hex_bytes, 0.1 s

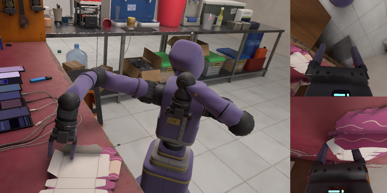R -208 566 576, -7 93 -36, 99 12 10, 59. L 175 485 694, 0 100 0, 97 0 -25, 68. Camera 1400, 6 48 88, 99 -12 0

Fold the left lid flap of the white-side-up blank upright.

8057F981776D7FD835225800800800800800800000
